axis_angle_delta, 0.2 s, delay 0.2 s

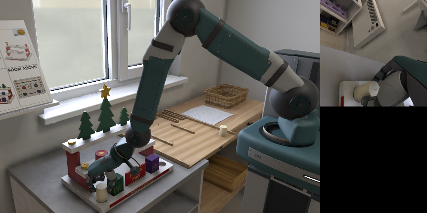R 366 -425 868, -12 -15 -98, 76 -65 1, 18, tips 15 25 124, 15 70 125, 7 44 63. Base. Camera 788 223 1439, -68 -65 -35, -70 72 3

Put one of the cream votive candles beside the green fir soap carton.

position: 0.0 0.0 -0.6; rotation: -0.33 0.38 0.86 0.1; gripper: 0.2; thumb: 0.1 1.2 -0.3; index: 0.1 -1.2 -0.3; middle: 0.0 0.0 0.0
base: 0.0 0.0 0.0
